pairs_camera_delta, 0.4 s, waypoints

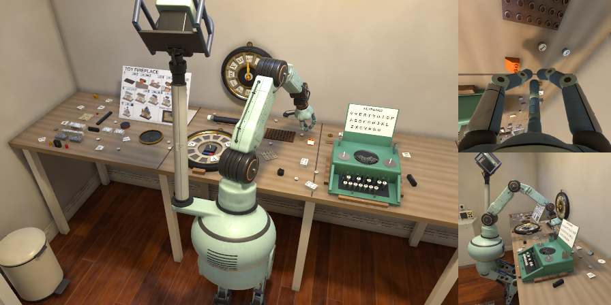R 404 -132 1826, 32 63 71, 51 -74 44, 10, tips 0 -13 147, 11 7 147, -11 6 146. Base. Camera 1858, -2 -80 -60

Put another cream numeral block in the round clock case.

position x=+161 y=-3 z=+11 rotation rx=+1.7 ry=+2.2 rz=-7.2 grip=+1 index index_x=+0 index_y=+0 index_z=+0 middle middle_x=+0 middle_y=+0 middle_z=+0
